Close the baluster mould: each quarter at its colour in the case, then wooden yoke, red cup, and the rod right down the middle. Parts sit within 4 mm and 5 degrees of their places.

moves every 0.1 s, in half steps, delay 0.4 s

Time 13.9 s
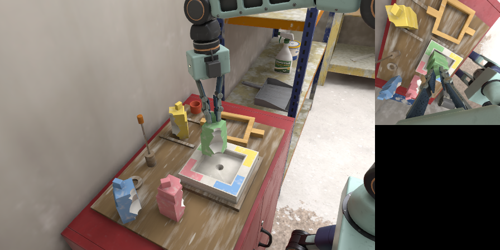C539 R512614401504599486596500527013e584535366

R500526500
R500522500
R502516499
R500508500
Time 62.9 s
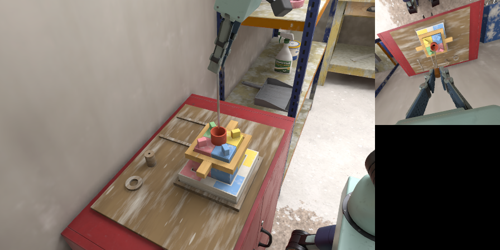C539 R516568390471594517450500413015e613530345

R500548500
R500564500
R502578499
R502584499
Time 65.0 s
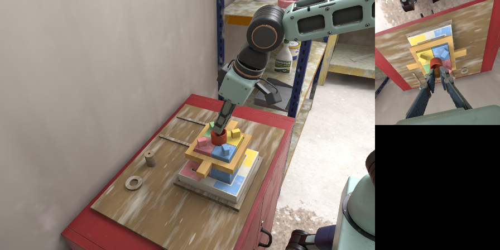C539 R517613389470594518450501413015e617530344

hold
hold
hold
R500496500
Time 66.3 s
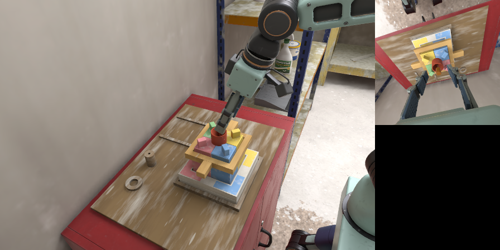C539 R523605386470594518450501413060e625531343

R518488490
R507494497
hold
hold
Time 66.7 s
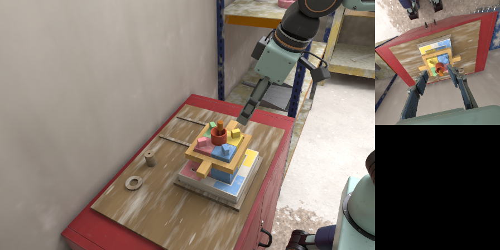C539 R535594380469593519450501413060e639535341

hold
hold
hold
hold
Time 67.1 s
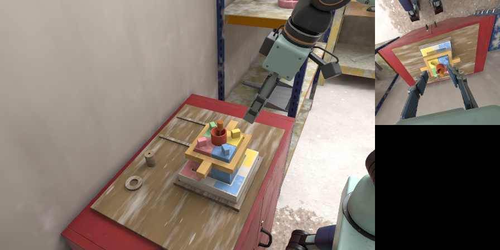C539 R537593379470594518450501413060e641536340

hold
hold
hold
hold
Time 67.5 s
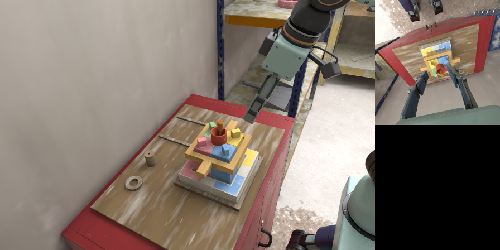C539 R537593379470594518450501413060e641536340

hold
hold
hold
hold
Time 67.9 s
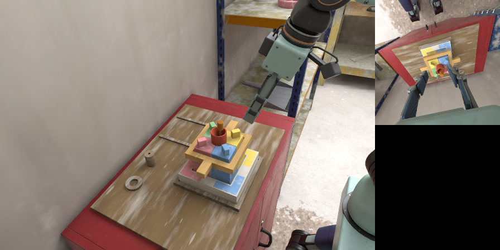C539 R537593379470594518450501413060e641536340

done
